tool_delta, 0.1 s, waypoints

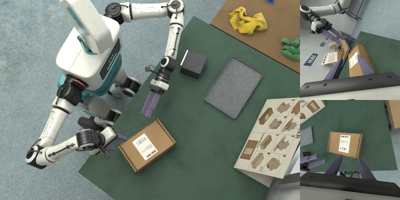R -157 1344 262, 38 92 11, -74 37 -55, 60. L -34 1373 412, -42 30 -85, -32 83 46, 60. Base. Camera 2346, -1 94 33, 100 1 0

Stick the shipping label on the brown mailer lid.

done
